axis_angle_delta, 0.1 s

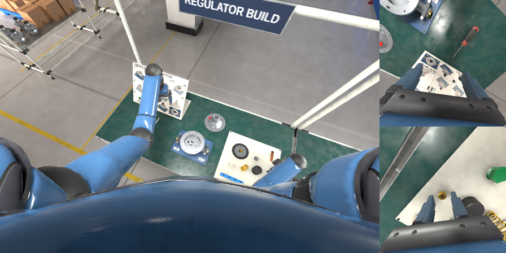R 261 -496 36, 0 0 -100, -53 85 1, 40. L 613 176 236, 0 0 -100, 0 100 0, 94. Base. Camera 93 1 942, 45 1 -89, 2 -100 0

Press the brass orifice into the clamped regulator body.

right position: 0.0 0.0 -1.2; rotation: -0.88 -0.48 0.01 0.1
left position: 0.0 0.0 0.0
base: 0.0 0.0 0.0
